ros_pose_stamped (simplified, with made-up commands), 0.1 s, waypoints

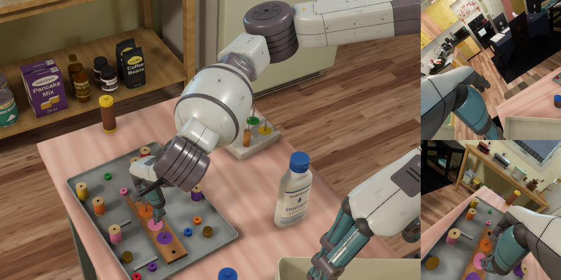R 783 -351 942, 0 0 -100, 6 -100 0, 28, tips 21 23 153, 22 88 155, 8 54 89. L 687 158 1330, 0 0 -100, -100 0 0, 119, tips 22 14 152, 30 -130 154, 6 -130 154. Base. Camera 1052 411 1886, -35 -64 -68, -88 47 2
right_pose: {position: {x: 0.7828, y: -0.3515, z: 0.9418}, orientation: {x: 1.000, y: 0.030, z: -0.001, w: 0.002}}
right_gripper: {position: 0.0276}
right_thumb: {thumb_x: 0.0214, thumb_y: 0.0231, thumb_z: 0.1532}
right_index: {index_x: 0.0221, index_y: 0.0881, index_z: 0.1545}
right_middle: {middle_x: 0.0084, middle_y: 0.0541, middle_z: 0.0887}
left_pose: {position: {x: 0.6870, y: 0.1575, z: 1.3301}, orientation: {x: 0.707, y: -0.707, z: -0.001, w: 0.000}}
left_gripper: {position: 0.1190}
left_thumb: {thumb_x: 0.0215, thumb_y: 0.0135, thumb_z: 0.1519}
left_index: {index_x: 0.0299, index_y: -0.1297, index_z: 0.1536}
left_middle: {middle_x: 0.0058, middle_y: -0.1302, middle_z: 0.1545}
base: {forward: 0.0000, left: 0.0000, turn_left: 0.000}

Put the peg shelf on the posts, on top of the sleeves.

right_pose: {position: {x: 0.7810, y: -0.3528, z: 0.9668}, orientation: {x: 1.000, y: 0.030, z: 0.005, w: 0.000}}
right_gripper: {position: 0.0132}
right_thumb: {thumb_x: 0.0214, thumb_y: 0.0327, thumb_z: 0.1521}
right_index: {index_x: 0.0229, index_y: 0.0807, index_z: 0.1532}
right_middle: {middle_x: 0.0084, middle_y: 0.0542, middle_z: 0.0856}
left_pose: {position: {x: 0.6870, y: 0.1569, z: 1.3303}, orientation: {x: 0.707, y: -0.707, z: 0.000, w: 0.000}}
base: {forward: -0.0001, left: -0.0003, turn_left: 0.001}
